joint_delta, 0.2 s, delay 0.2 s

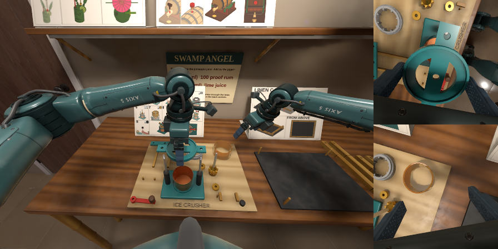R joints 96 52 -101 93 -90 64 12, 558 -245 184, 30 18 -94, 49 -87 -1, 105. L joints 90 19 -80 101 -88 100 -8, 409 25 237, 0 1 -100, -100 1 0, 99. Torso joints 412. Base. Camera 116 2 554, 80 2 -61, 2 -100 0

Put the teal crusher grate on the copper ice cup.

L487498490506487488505490 B500500500
